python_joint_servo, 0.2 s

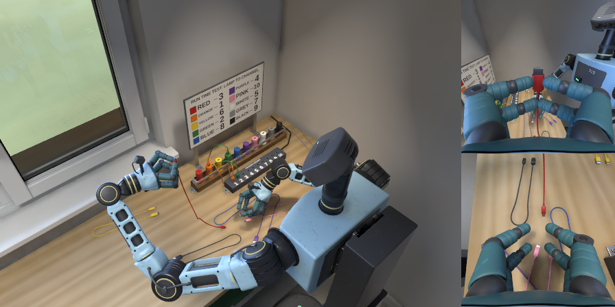R joints 18 29 -38 120 58 -73 60, 397 12 74, 12 70 -71, 99 -17 0, 22, tips 18 -19 131, 19 19 131, -19 18 131, -19 -18 131. L joints 51 46 -4 84 143 -98 45, 435 245 464, -16 -99 0, -99 16 0, 10, tips 19 13 108, 19 -13 108, -19 -6 109, -19 6 108. Torso joints 677. Base. Camera -286 624 1294, 56 -44 -70, -64 -77 -2
right.servo_j([0.311, 0.498, -0.657, 2.087, 1.020, -1.275, 1.048])
right.gripper.move(0.022)
right.move_thumb(0.018, -0.019, 0.131)
right.move_index(0.019, 0.019, 0.131)
right.move_middle(-0.019, 0.018, 0.131)
right.move_ring(-0.019, -0.018, 0.131)
left.servo_j([0.894, 0.801, -0.067, 1.463, 2.490, -1.717, 0.782])
left.gripper.move(0.010)
left.move_thumb(0.019, 0.013, 0.108)
left.move_index(0.019, -0.013, 0.108)
left.move_middle(-0.019, -0.006, 0.109)
left.move_ring(-0.019, 0.006, 0.108)
torso.move(0.677)
base.move(0.000, 0.000, 0.000)

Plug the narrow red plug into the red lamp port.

right.servo_j([0.333, 0.477, -0.679, 2.076, 0.995, -1.295, 1.069])
right.gripper.move(0.021)
left.gripper.move(0.000)
left.move_thumb(0.019, 0.012, 0.108)
left.move_index(0.019, -0.011, 0.107)
left.move_middle(-0.019, -0.003, 0.106)
left.move_ring(-0.019, 0.003, 0.106)
